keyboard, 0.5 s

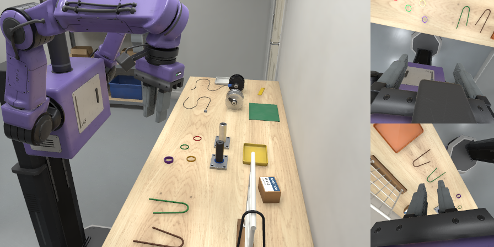R -69 305 630, -14 99 2, -82 -13 56, 24. L -123 222 922, 0 100 0, -18 0 -98, 94. Camera 670, 0 47 89, 100 1 0

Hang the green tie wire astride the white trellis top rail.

R> d31 f104 w51 i8 q46
